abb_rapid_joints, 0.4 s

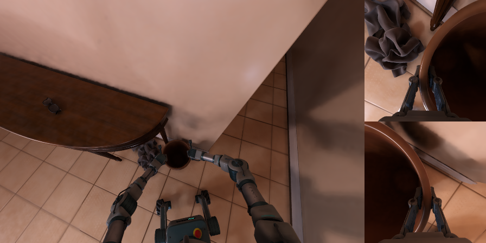R joints 76 17 -101 56 -133 42 -117, 588 -123 209, 25 3 -97, 2 -100 -2, 13. L joints 60 12 -64 55 26 -54 48, 587 107 209, 24 -1 -97, 3 -100 2, 13. Torso joints 46. Base. Head -10 62. Camera 360 -11 1285, 45 -8 -89, -17 -99 0
T_ROB_R: MoveAbsJ [76.5,16.7,-100.9,56.1,-132.7,41.9,-116.6], vmax, fine, tool0;
T_ROB_R: g_MoveTo 13.4;
T_ROB_L: MoveAbsJ [59.9,12.2,-63.7,54.9,26.2,-54.2,48.4], vmax, fine, tool0;
T_ROB_L: g_MoveTo 13.4;
Set_torso [46.4];
Set_base [0.0,0.0,0.0];
Set_head [-9.9,62.1];

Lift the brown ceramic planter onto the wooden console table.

T_ROB_R: MoveAbsJ [82.1,26.5,-101.0,80.4,-138.5,55.4,-105.5], vmax, fine, tool0;
T_ROB_R: g_MoveTo 0.0;
T_ROB_L: MoveAbsJ [59.0,21.2,-64.1,79.7,24.3,-69.9,55.4], vmax, fine, tool0;
T_ROB_L: g_MoveTo 0.0;
Set_torso [48.9];
Set_base [0.3,0.0,0.0];
